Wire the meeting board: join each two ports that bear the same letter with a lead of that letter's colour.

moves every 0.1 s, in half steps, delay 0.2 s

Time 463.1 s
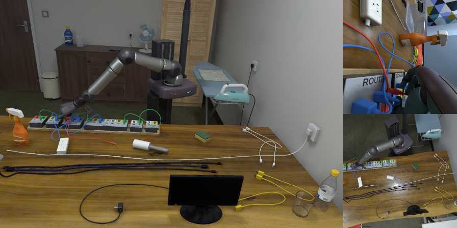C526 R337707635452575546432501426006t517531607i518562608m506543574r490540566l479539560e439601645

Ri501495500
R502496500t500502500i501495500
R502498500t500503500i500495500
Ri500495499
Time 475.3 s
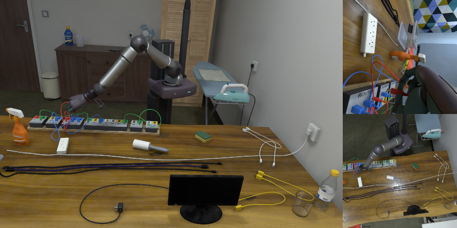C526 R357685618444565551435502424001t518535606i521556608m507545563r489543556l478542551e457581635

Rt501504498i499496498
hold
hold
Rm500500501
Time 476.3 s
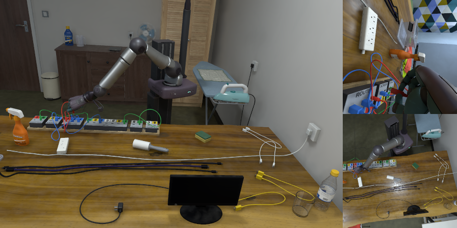C526 R357686618443565551435502424001t518534606i519556608m507545563r489543556l478542551e457582635

B489487500
B480476500
B472467500
B465460500
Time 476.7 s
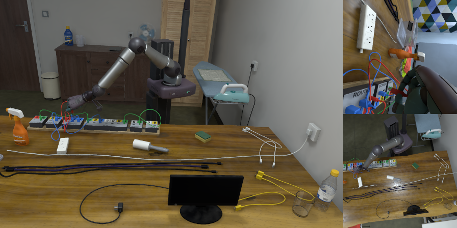C526 R351685619443565551435502424001t518534606i519556608m507545563r489543556l478542551e450582636

B460455500
B458452501
B458451501
B459452500
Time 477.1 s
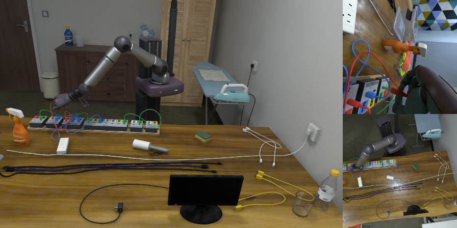C526 R327686624443565551435502424001t518534606i519556608m507545563r489543556l478542551e426582640

B462456500
B467462500
B473470500
B481478500
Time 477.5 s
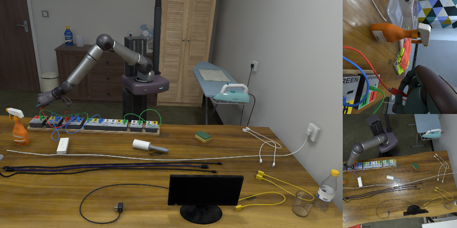C526 R302686628444565551435502424001t519534606i519556608m507545563r489543556l478542551e402582645

B490488501
hold
hold
hold
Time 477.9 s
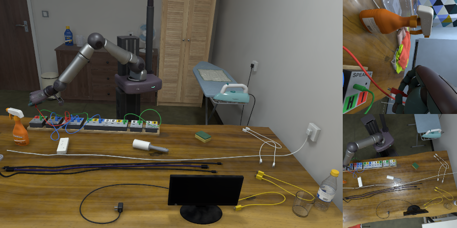C526 R294686630443565551435502424001t519534606i519556608m507545563r489543556l478542551e394581646

hold
hold
hold
hold
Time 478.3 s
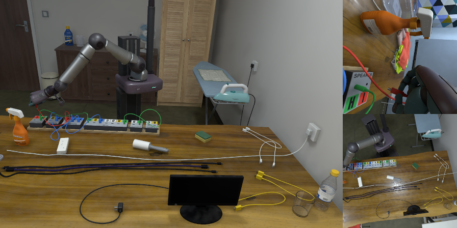C526 R295686629443565551435502424001t519534606i519556608m507545563r489543556l478542551e394582646

hold
R476538509511504515500
R455576518520506529500
R455602516520506529500t500505498i501495497
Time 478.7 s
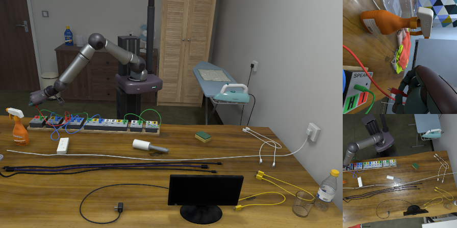C526 R294686630442563552434502425001t519534606i519556608m507545563r489543556l478542551e394583645

R472590509511502519500t500506497i501494496
R490556505t500507497i501493496
R498526504t500504498i501496497
Rt500506497i501494497
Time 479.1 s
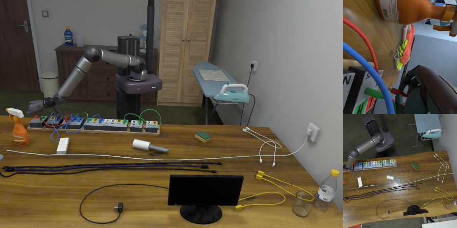C526 R287702632436550559432500426001t518535606i519556608m507545563r489543556l478542551e389602639

R502502500t501507497i501493497
Rt501508496i501492496
Rt502509496i502491495
Rt502510495i502490494
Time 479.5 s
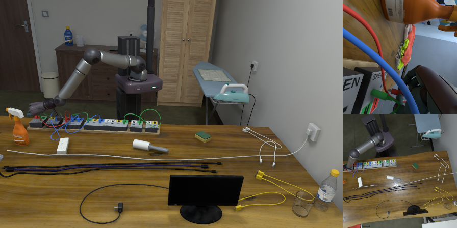C526 R287703632436550558433500426001t517535606i519556608m507545563r489543556l478542551e388603639

R502500500500502502500t502511495
R502508500499500510500
R504516498497500516500
R504520498497500516500e494534494
